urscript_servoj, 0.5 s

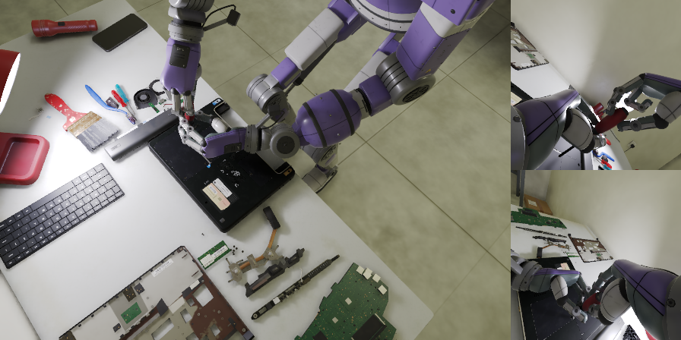R joints 73 53 -71 132 23 -60 44, 417 -79 156, 3 3 -100, 81 58 4, 12, tips 13 33 122, 23 61 125, 5 60 125, -10 43 56. L joints 22 -1 -18 84 128 -30 -51, 425 -82 107, 21 -98 -2, -98 -21 -5, 10, tips 16 -29 125, 21 -54 126, 4 -55 125, -10 -35 99. Torso joints 230. Base. Camera 655 340 788, -35 -30 -89, -76 65 8
servoj([1.2738, 0.9316, -1.2341, 2.3032, 0.4059, -1.0414, 0.7734]) # right
rq_move(223) # right
set_thumb([0.013, 0.033, 0.122]) # right
set_index([0.023, 0.061, 0.125]) # right
set_middle([0.005, 0.060, 0.125]) # right
set_ring([-0.010, 0.043, 0.056]) # right
servoj([0.3820, -0.0186, -0.3228, 1.4624, 2.2318, -0.5250, -0.8898]) # left
rq_move(228) # left
set_thumb([0.016, -0.029, 0.125]) # left
set_index([0.021, -0.054, 0.126]) # left
set_middle([0.004, -0.055, 0.125]) # left
set_ring([-0.010, -0.035, 0.099]) # left
set_torso([0.230])
set_base([0.000, 0.000, 0.0000])

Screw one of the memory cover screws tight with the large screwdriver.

servoj([1.0600, 0.5296, -1.1176, 2.2676, -0.0831, -1.8770, 1.4873]) # right
rq_move(255) # right
set_thumb([0.020, 0.067, 0.106]) # right
set_index([0.020, 0.041, 0.116]) # right
set_middle([0.005, 0.043, 0.115]) # right
set_ring([-0.010, 0.042, 0.056]) # right
servoj([0.3823, -0.0196, -0.3228, 1.4610, 2.2314, -0.5249, -0.8907]) # left
set_thumb([0.016, -0.030, 0.125]) # left
set_ring([-0.009, -0.034, 0.100]) # left
